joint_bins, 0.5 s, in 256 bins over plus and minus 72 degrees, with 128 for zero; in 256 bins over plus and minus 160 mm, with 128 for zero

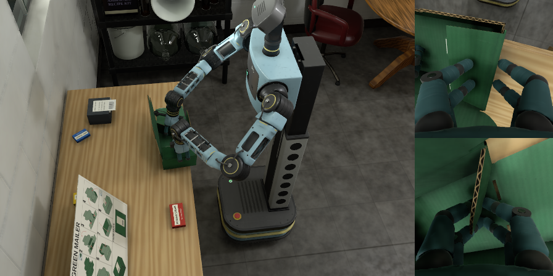R joints 35 22 -61 84 38 -77 157, 473 -79 799, 14 9 -99, -28 -95 -12, 0, tips 19 -9 129, 19 3 127, -19 4 129, -19 -5 130. L joints 45 37 -68 100 59 -80 -22, 434 105 863, 2 -17 -99, -20 96 -17, 35, tips 19 28 130, 19 -24 129, -19 -22 129, -19 23 129. Torso joints 777. Base. Camera 469 1278 2395, -8 -63 -77, -99 12 1

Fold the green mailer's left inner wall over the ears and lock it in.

128 128 128 128 128 128 128 0 128 128 128 128 128 128 128 128 128 128 128 128 131 116 119 115 117 123 128 90 128 128 129 128 129 128 128 128 128 128 127 128 128 128 128 128
